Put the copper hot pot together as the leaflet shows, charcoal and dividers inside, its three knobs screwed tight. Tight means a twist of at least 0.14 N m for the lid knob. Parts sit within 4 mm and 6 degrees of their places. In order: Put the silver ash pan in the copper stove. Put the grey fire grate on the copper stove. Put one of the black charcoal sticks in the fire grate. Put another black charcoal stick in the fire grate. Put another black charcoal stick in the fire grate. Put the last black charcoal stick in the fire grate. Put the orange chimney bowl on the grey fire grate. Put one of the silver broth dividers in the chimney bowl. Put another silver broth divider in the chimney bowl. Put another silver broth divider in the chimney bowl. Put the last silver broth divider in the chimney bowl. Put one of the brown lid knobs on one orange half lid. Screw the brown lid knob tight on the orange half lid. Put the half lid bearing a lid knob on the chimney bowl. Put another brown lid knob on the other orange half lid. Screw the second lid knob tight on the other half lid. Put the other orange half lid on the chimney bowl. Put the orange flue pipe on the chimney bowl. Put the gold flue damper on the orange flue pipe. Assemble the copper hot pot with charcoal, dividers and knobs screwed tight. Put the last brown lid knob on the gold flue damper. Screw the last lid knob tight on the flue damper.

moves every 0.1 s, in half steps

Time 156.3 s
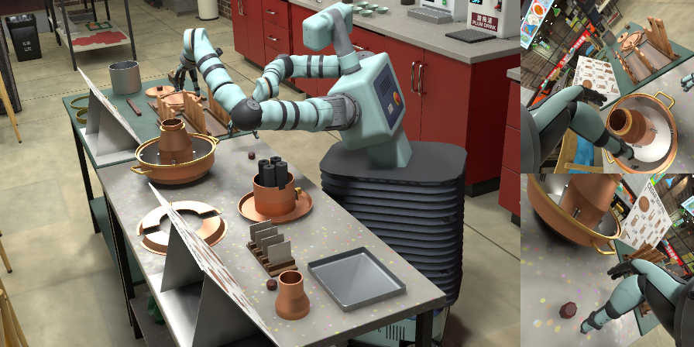C526 R469713767500600500405500532081t513489603i518589604m504590605e512672832 L431657732501600501565500424081t513511603i518411604m503410606e480655665

B517484500
B525476501
B525475501
B519481501
B509491500
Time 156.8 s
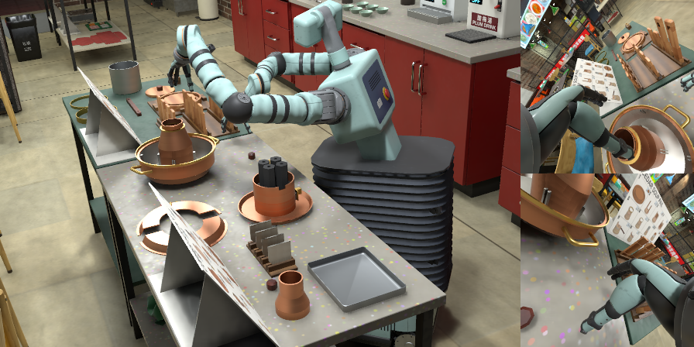C526 R462714783501600499405501532081t513489603i518589604m504590605e505672846 L424658749501600500565499424081t513511603i518411604m503410606e474655679

hold
hold
hold
hold
hold
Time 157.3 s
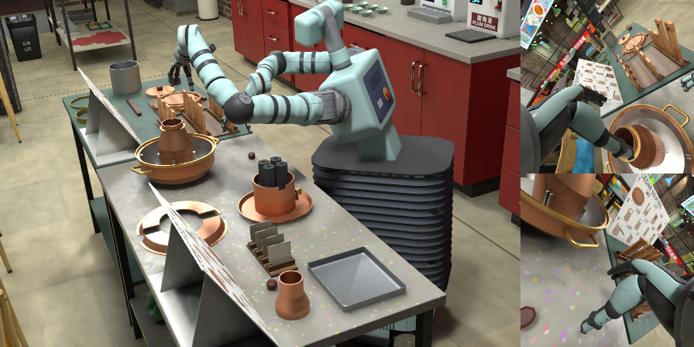C526 R463713782500600500405500532081t513489603i518589604m504590605e505672847 L425657747501600501565500424081t513511603i518411604m503410606e473655680

hold
hold
hold
hold
hold
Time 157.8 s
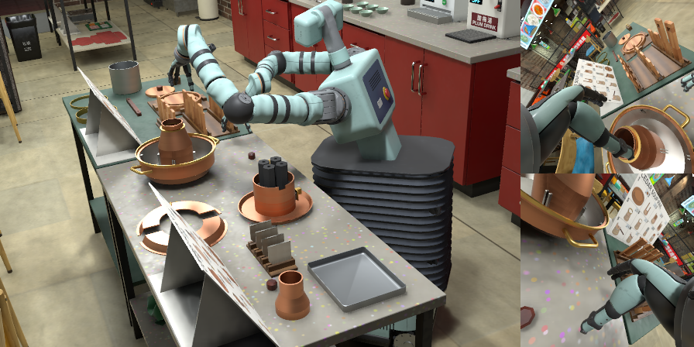C526 R463713782500600500405500532081t513489603i518589604m504590605e505671847 L425657747501600501565500424081t513511603i518411604m503410606e474655679

hold
hold
hold
hold
hold
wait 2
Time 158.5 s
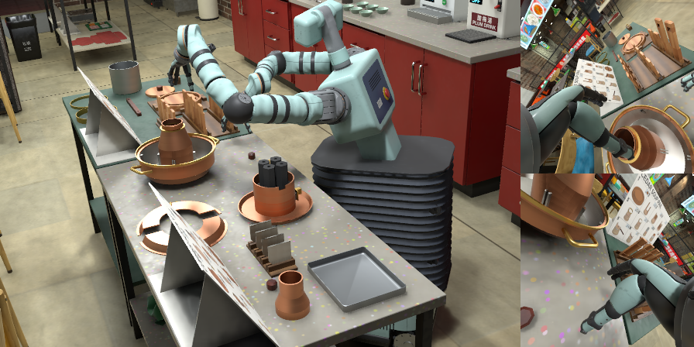C526 R463713782500600500405500532081t513489603i518589604m504590605e505672847 L425657747501600501565500424081t513511603i518411604m503410606e473655679

hold
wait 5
B497502500
B489510499
B479519498
B474523497
